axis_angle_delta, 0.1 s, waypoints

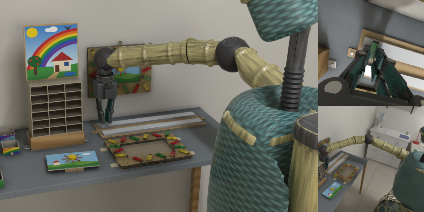R 959 42 831, 0 1 -100, -12 -99 -1, 14. Base. Camera -745 789 1641, 80 -46 -38, -49 -87 4

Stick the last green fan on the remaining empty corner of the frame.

position: -0.8 0.2 0.7; rotation: 0.28 0.57 0.77 0.2; gripper: 0.8
base: 0.0 0.0 0.0
